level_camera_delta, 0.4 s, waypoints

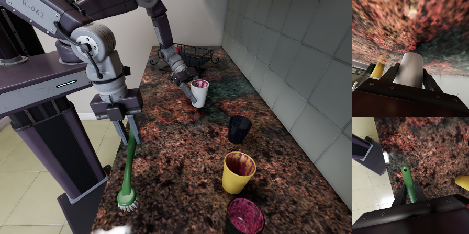R -128 348 338, 12 99 -3, 99 -12 9, 24. L 110 408 659, 55 57 -61, 74 0 67, 69. Camera 478, 0 62 78, 100 1 0

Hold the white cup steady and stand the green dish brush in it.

R533444558528515490476 L467518500500515500494
